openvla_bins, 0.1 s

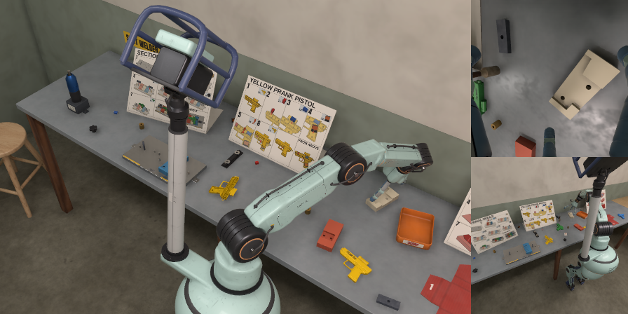R 557 90 1883, -26 37 89, 49 85 -21, 142, tips 0 -91 141, 78 46 141, -78 45 141. Base. Camera 1444, 0 -73 -68

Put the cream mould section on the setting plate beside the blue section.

128 133 133 127 128 128 255 128 128 128 128 128 128 128 128 128 128 128 128
